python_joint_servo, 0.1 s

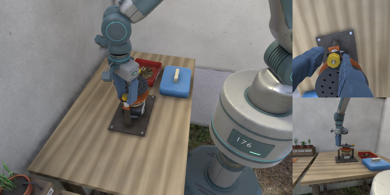R joints 55 28 103 -2 48 137, 339 -448 168, -1 -4 -100, -17 -98 4, 34. Torso joints 163. Base. Camera 711 -124 620, -61 -38 -69, -52 85 0
arm.servo_j([0.953, 0.484, 1.791, -0.042, 0.840, 2.389])
arm.gripper.move(0.034)
torso.move(0.163)
base.move(0.000, 0.000, 0.000)

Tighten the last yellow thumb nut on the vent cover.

arm.servo_j([0.952, 0.482, 1.793, -0.012, 0.824, 1.856])
